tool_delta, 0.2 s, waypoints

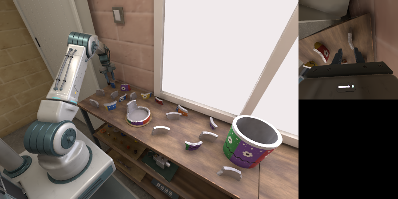R -311 494 925, 9 100 -4, 74 -4 67, 38. Camera 579, -1 60 80, 100 2 0

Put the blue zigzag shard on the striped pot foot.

R520503505499500489500
